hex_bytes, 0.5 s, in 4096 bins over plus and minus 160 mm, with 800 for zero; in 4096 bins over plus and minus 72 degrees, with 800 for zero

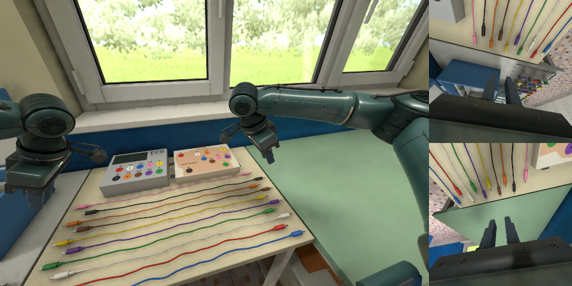R 162 288 383, 46 88 14, -27 -1 96, 20. L -383 288 228, -46 88 -13, 27 0 -96, 20. Base. Head -16 32. Camera 455, 0 53 85, 100 0 0

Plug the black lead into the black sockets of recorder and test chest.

800800800800800800D26800800800800800800D1A8618317F5800800
